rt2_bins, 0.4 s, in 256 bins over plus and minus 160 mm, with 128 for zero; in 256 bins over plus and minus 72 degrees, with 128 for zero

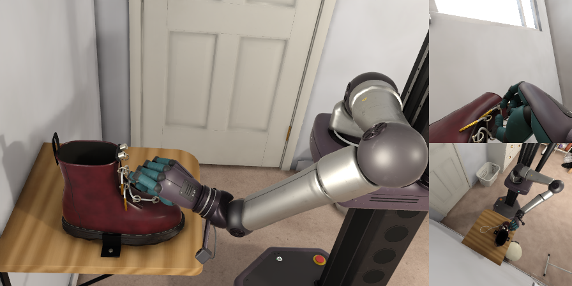R 580 166 170, 88 -45 -15, 35 39 85, 5, tips 18 32 106, 18 62 108, 6 44 74, -10 40 66, -21 39 60. Base. Camera 507 815 748, -10 -80 -59, -99 5 11

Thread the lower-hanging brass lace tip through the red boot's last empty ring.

0 133 134 116 99 160 93 241 128 128 128 128 128 128 128 128 128 128 128 128 128 128 128 128 128 128
